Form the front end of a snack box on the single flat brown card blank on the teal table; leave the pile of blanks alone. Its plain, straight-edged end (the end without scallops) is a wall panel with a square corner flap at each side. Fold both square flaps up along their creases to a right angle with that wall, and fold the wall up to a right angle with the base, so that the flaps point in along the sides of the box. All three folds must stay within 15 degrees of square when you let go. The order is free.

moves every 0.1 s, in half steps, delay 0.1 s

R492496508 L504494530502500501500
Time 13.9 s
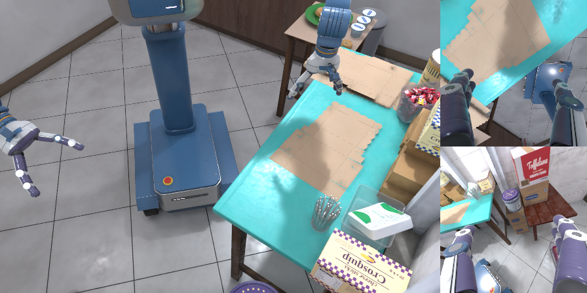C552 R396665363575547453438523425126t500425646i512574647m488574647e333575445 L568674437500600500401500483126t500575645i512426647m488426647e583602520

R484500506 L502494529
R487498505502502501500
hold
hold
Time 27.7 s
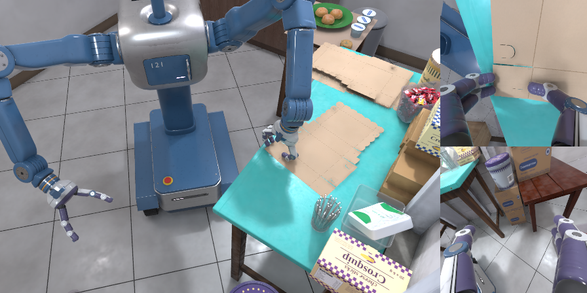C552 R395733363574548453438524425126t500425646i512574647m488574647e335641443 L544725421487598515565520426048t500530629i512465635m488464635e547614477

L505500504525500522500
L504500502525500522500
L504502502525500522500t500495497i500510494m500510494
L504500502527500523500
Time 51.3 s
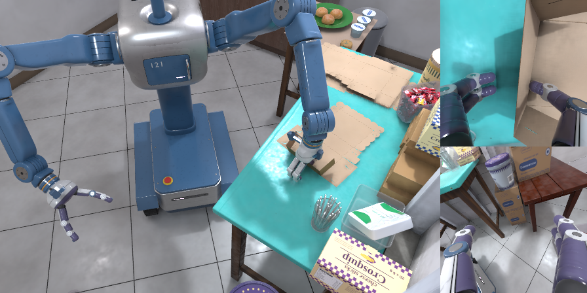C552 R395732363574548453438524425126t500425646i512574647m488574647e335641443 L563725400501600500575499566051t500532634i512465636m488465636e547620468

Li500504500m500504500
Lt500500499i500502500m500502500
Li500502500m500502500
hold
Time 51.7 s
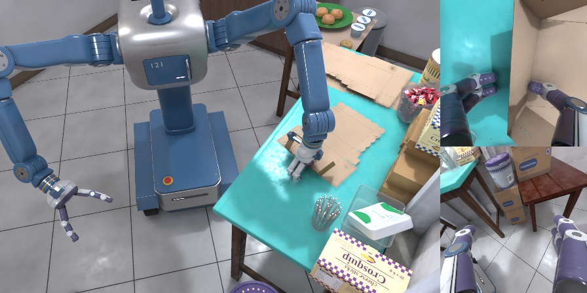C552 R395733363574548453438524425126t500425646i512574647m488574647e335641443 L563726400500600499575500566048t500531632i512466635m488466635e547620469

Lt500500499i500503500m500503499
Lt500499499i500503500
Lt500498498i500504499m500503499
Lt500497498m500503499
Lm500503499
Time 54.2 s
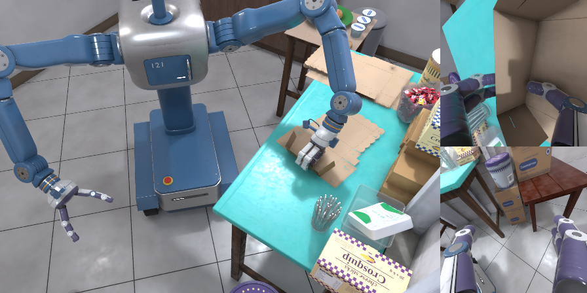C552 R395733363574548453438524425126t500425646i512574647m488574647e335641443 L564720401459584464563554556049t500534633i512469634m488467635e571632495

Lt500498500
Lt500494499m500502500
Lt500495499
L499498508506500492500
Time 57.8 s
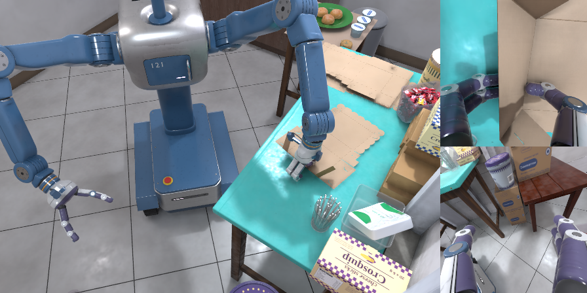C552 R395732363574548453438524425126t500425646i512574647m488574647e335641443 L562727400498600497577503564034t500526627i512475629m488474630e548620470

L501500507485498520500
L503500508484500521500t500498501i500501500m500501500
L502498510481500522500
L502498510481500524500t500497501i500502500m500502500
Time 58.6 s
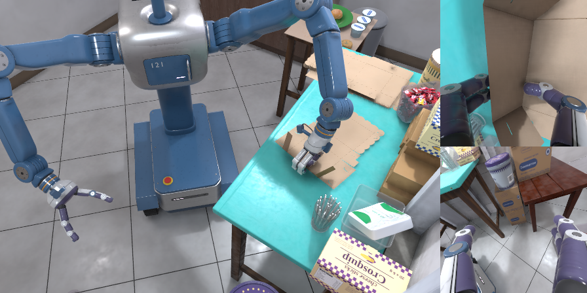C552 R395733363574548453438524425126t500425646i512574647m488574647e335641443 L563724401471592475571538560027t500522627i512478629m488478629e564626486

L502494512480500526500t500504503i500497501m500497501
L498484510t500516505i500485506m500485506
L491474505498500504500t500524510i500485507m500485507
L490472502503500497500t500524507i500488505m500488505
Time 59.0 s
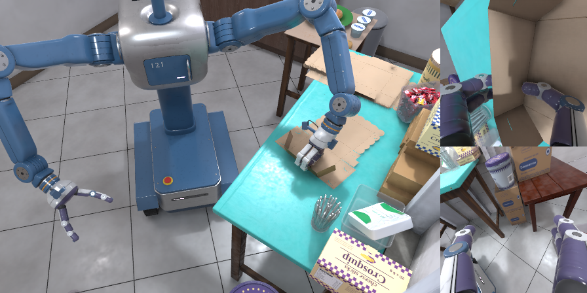C552 R395733363574548453438524425126t500425646i512574647m488574647e335641443 L563721401459584465564554554032t500524629i512475632m488475632e571632494

Lt500510503m500495502
Lt500498500
Lt500493499
hold
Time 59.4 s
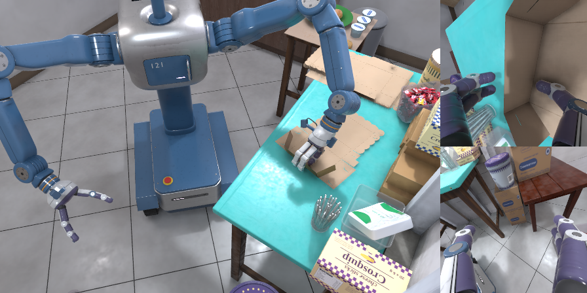C552 R395733363574548453438524426126t500425646i512574647m488574647e335641443 L562718400460585466565553555062t500543636i512464637m488464637e569629493

L497498507506500492500t500498501i500499501
L496500505515500480500t500500501m500499501
L493502501524500471500
L493504501527500468500i500500501m500499501
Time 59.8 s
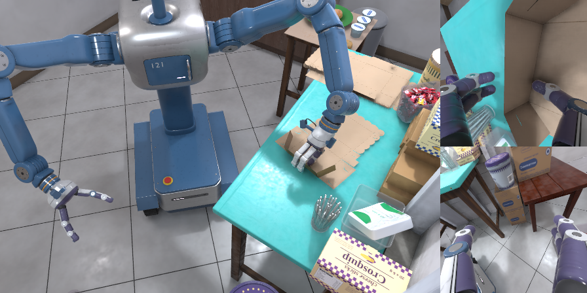C552 R395732363574548453438524426126t500425646i512574647m488574647e335641443 L562719400465589470568546557058t500538636i512463637m488463637e566627490

L493504501526500470500
L495506502525500472500t500501501i500499501
L496506500524500469500m500500501
L494504499524502469500
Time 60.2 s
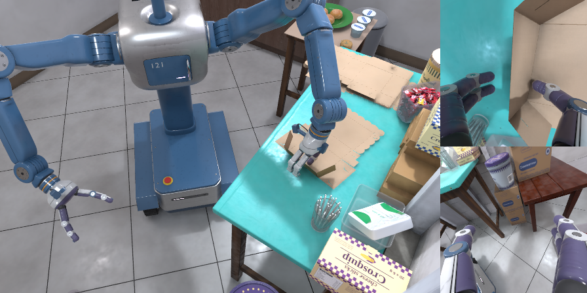C552 R395733363574548453438524426126t500425646i512574647m488574647e335641443 L561720399486598488575518563059t500539637i512462638m488462638e553619477

L495502502519502478500
L498500504509500489500
L502504505
L502514505
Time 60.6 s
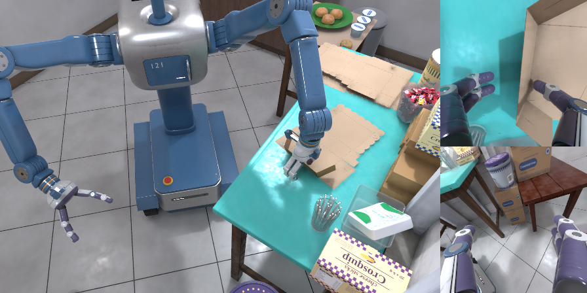C552 R395733363574548453438524426126t500425646i512574647m488574647e335641443 L560721399502600501577498563060t500539638i512462639m488462639e543617468

L502518505
L502516505t500499499i500501498m500501498
L501514507t500497498i500501500m500501500
L503514508t500495499i500503500m500502500
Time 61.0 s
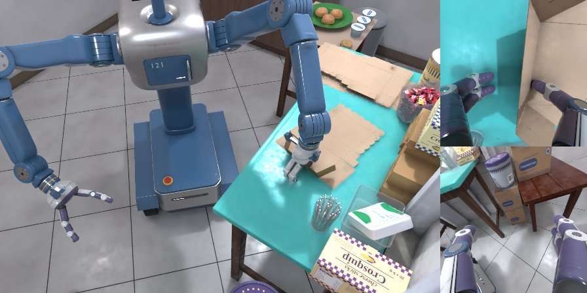C552 R395733363574548453438524426126t500425646i512574647m488574647e335641443 L560725399502600501577498563060t500539637i512462638m488462638e543619467

L505518509t500493499i500505500m500504500
L507520509t500493499i500506500m500505500
L506520511t500495499i500505500
Lt500496499i500504500m500504500
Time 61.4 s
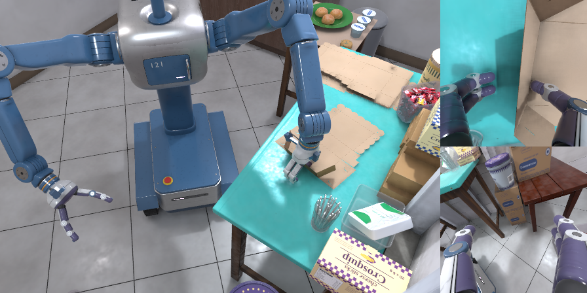C552 R395732363574548453438524425126t500425646i512574647m488574647e335641443 L561725399502600500577499563053t500534635i512465637m488464637e544619467

Li500504500m500504500
L503518508t500498499i500504499m500504499
Lt500501500i500501500m500502500
Lt500500499i500501500m500501500
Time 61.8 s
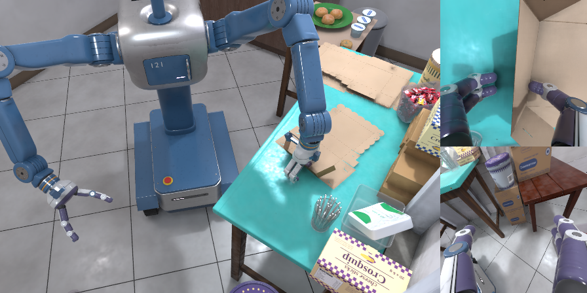C552 R395733363574548453438524425126t500425646i512574647m488574647e335641443 L561726399501600500577499564048t500531633i512467635m488466635e545619467

Li500501499m500501499
Lt500498499i500502499m500502499
Lt500499499
Lt500499499i500501500m500502500
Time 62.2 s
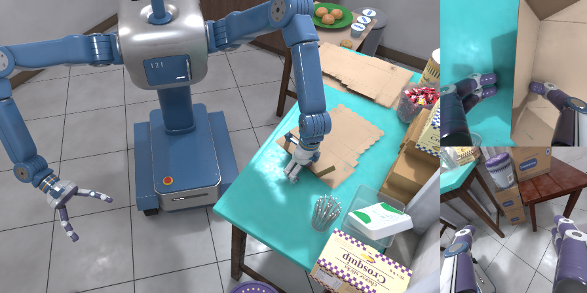C552 R395733363574548453438524425126t500425646i512574647m488574647e335641443 L561726399501600500577499564047t500531632i512468633m488467633e545619467

Lt500499499i500501500m500502500
Lt500498498i500502499m500502499
Lt500498498i500503499m500503499
Lt500498499i500499499m500499499
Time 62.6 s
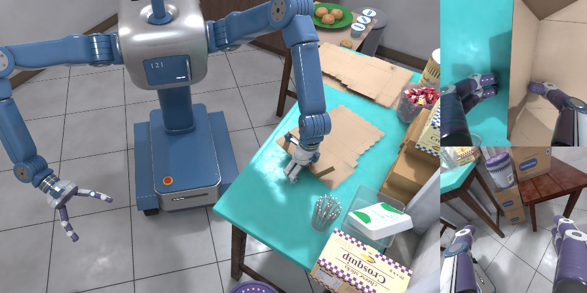C552 R395733363574548453438524425126t500425646i512574647m488574647e335641443 L561727399501600500577499564044t500530630i512469632m488469632e545620467

L503506508499500502500t500499500i500505500m500506500
L505506509495500507500m500505500
L505504509492500509500
L503504508490500513500t500501501m500501500
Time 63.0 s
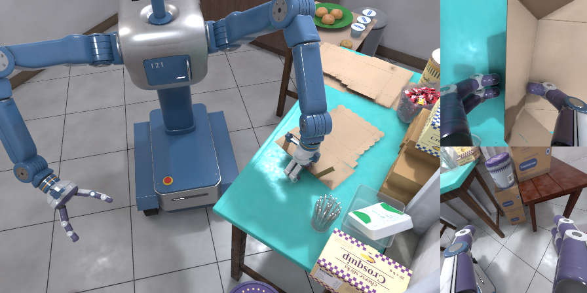C552 R395733363574548453438524425126t500425646i512574647m488574647e335641443 L561727399499600499577501563038t500528629i512473631m488473631e546620468

L501502507488500517500t500500501i500501499m500501499
L503502508485498520500t500498501i500502499m500502499
L503500508484498521500t500497501i500502499m500503499
L503500508483500523500t500497501i500503500m500503500
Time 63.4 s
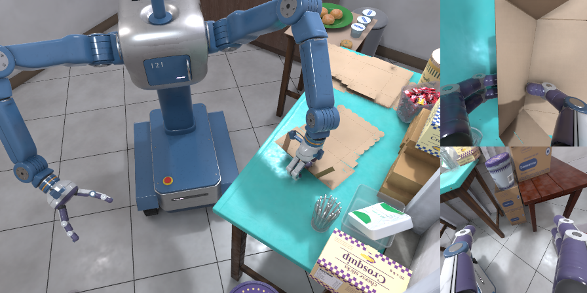C552 R395733363574548453438524425126t500425646i512574647m488574647e335641443 L561726399489599490577515563035t500527627i512475630m488475630e553621473

L502498510481500522500t500496500i500503499m500504499
L504498511481500524500t500495499i500503499
L504498511480498526500t500494499i500503499m500503499
L503496512480498526500t500495500i500503500
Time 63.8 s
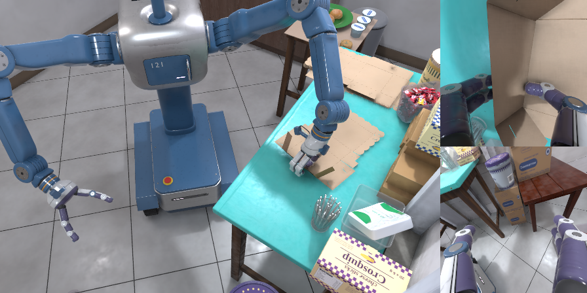C552 R395732363574548453438524425126t500425646i512574647m488574647e335641443 L562724400475595479573533560029t500525627i512479629m488479629e561624482

L503494512480500526500t500501503i500498502m500498502
L503492514480500526500t500504504i500496502m500496502
L498484510488500519500t500516506i500485506m500483506
L492474503498500505500t500523509i500485506m500483505
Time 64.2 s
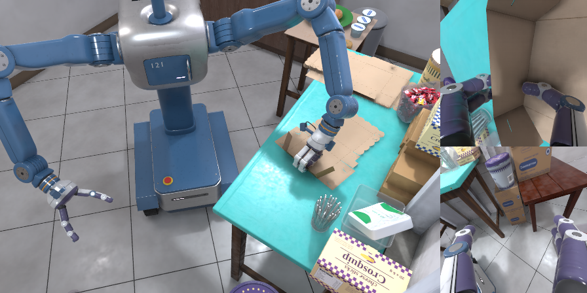C552 R395733363574548453438524425126t500425646i512574647m488574647e335641443 L562722400460586467566552554026t500522628i512478631m488478630e569631491

L490474502503500497500t500523508m500486506
L493482506t500510503m500495502
Lt500497500i500498501m500500501
Lt500493499
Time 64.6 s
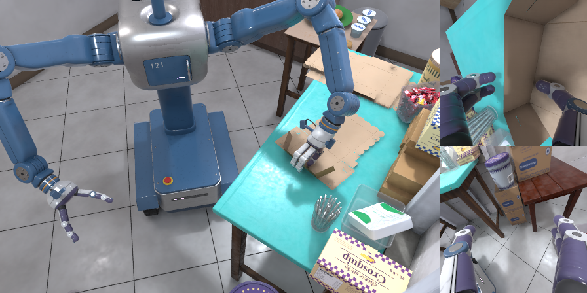C552 R395733363574548453438524426126t500425646i512574647m488574647e335641443 L561718399460585467566552554065t500545637i512464636m488462637e568629492

hold
L499498508506500492500
L498502505515500480500i500499501m500500501
L495504502523500473500
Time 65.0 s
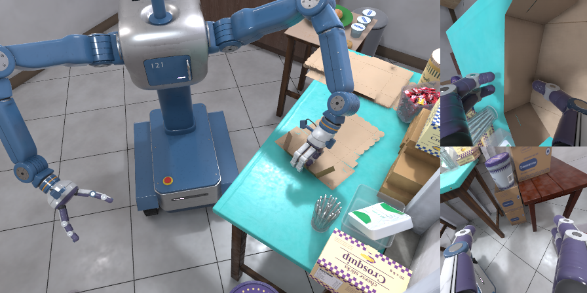C552 R395733363574548453438524426126t500425646i512574647m488574647e335641443 L561718399461586468567551555058t500538637i512463637m488463637e567628491

L493504501526500470500t500501501
L493504501525500467500
L496504500525500467500i500500501m500499501
L495506502524500469500
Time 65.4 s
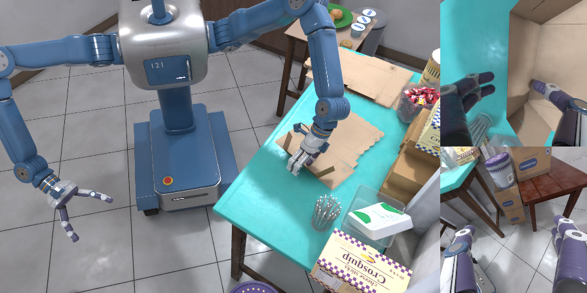C552 R395733363574548453438524426126t500425646i512574647m488574647e335641443 L560720399480597484575526561059t500539637i512462638m488463638e556620480

L495506502524500469500
L495504502519500478500
L498500504509500489500
L502502505
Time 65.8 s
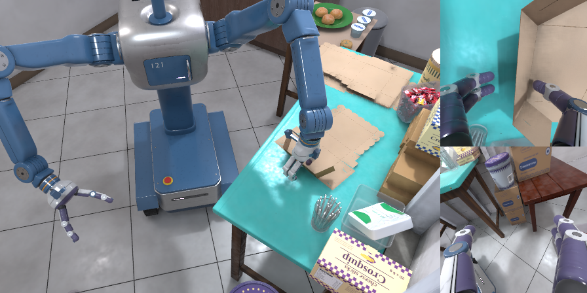C552 R395733363574548453438524426126t500425646i512574647m488574647e335641443 L559722398501600500578499563060t500539637i512462639m488461639e543617468

L504512506
L502518505
L500518504i500501499m500502499
L502514505t500498498i500501500m500501500
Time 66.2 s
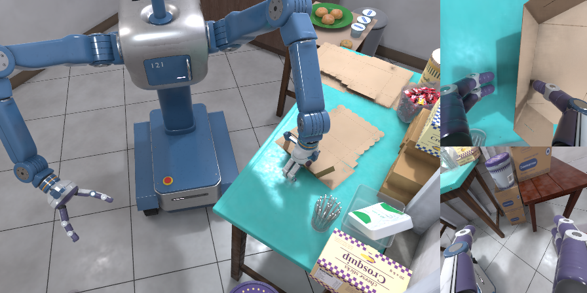C552 R395733363574548453438524426126t500425646i512574647m488574647e335641443 L559724398502600501578498563060t500539637i512462639m488461639e543618466

L503514508t500496499i500502500m500503500
L505518509t500493499i500505500m500505500
L507520509t500493499m500506500
L507522509t500495499m500504500
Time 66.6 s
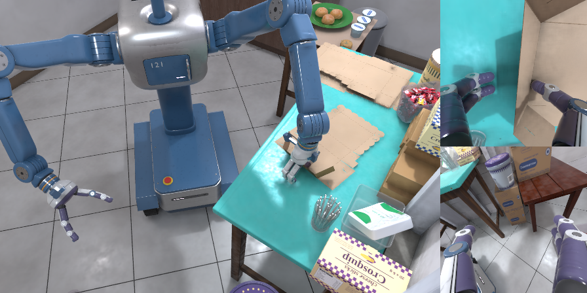C552 R395732363574548453438524425126t500425646i512574647m488574647e335641443 L559725398502600500578499563057t500537636i512463638m488463638e543619466

Lt500496499i500504500m500504500
Li500504500m500504500
Lt500498499i500504500m500504500
Lt500500499i500502500m500501500
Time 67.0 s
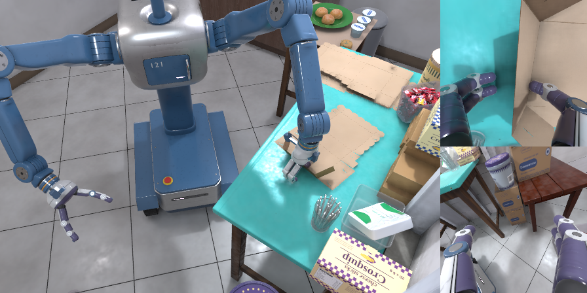C552 R395733363574548453438524425126t500425646i512574647m488574647e335641443 L560725398501600500578499563050t500532634i512465636m488466636e544619466

Li500502500m500501500
Li500502500m500501500
Lt500499499i500503499m500502499
Lt500498499m500503499
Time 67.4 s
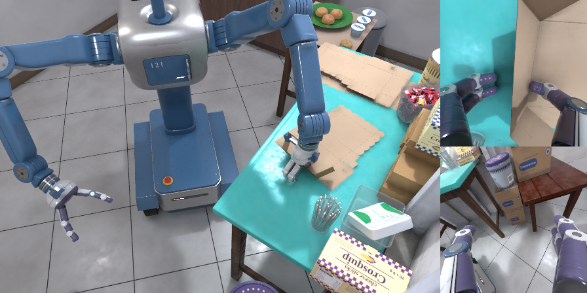C552 R395733363574548453438524425126t500425646i512574647m488574647e335641443 L560726398501600500578500563049t500532633i512466635m488467635e544619466

Lt500497498i500503499m500503499
Lt500499499i500501500m500501500
Li500501500m500501500
Lt500499499i500502500m500502500
